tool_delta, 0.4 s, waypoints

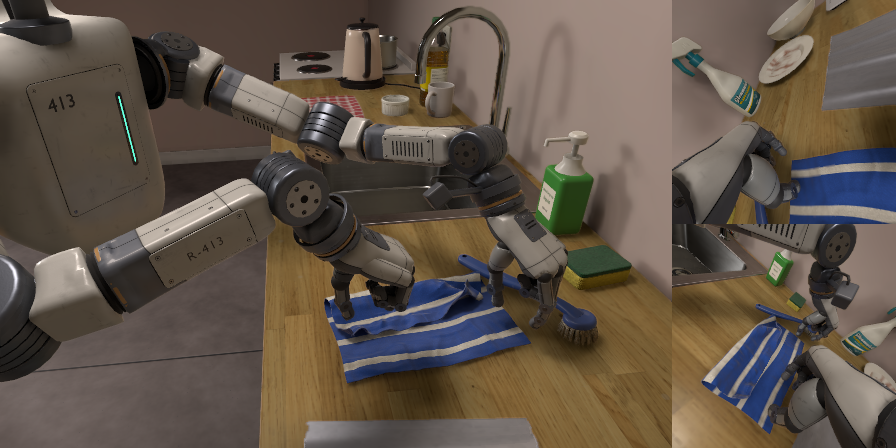R 33 395 462, -6 100 7, 95 4 32, 25, tips 15 19 124, 15 74 125, 7 43 74, -10 40 66, -21 39 59. L 234 431 493, 0 100 0, -64 0 77, 25, tips 15 -19 124, 15 -75 126, 7 -44 75, -10 -40 66, -22 -39 60. Camera 484, -1 51 86, 100 3 0

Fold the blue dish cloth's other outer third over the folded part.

R486502514498492469501t500499500i500500500m500500500r500500500l500500500 L500501500500500500499t500500500i500500500m500500500r500500500l500500500
